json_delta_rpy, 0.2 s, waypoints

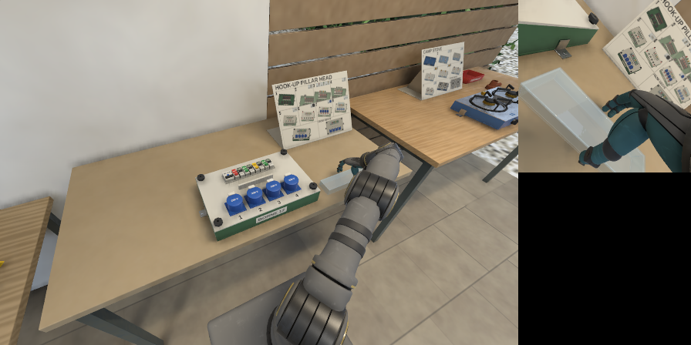R 425 -464 33, 0 0 -100, 100 0 0, 68, tips 13 0 104, 18 80 105, 3 79 105. Base. Camera 14 122 666, 65 -30 -70, -43 -90 0

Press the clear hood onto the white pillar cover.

{"arm": {"position": {"x": -0.8, "y": 1.0, "z": -8.4}, "grip": 0.72, "thumb": {"thumb_x": 0.0, "thumb_y": 6.0, "thumb_z": 0.0}, "index": {"index_x": 0.0, "index_y": -5.0, "index_z": 0.0}, "middle": {"middle_x": 0.0, "middle_y": -5.0, "middle_z": 0.0}}}
